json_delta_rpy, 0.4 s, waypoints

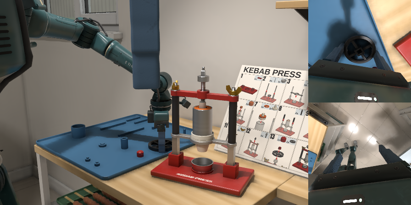R 378 -325 383, 0 0 -100, 0 -100 0, 110. L 427 432 17, 0 0 -100, -4 -100 0, 86. Base. Camera 376 -652 425, 3 97 -24, 100 -3 -2

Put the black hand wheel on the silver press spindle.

{"left": {"position": {"x": 0.5, "y": -0.8, "z": 49.6}, "grip": 0.69}}
